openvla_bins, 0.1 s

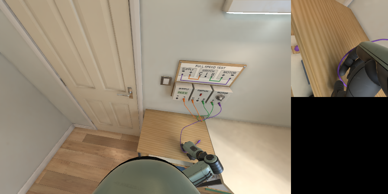R 321 439 763, 12 66 74, -43 -63 64, 4, tips 22 39 129, 24 73 131, 8 52 89, -14 49 80. Base. Camera 854, 0 -71 -70

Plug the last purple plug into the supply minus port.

130 124 125 128 128 128 9 128 128 128 128 128 128 128 128 128 128 128 128 128 128 128
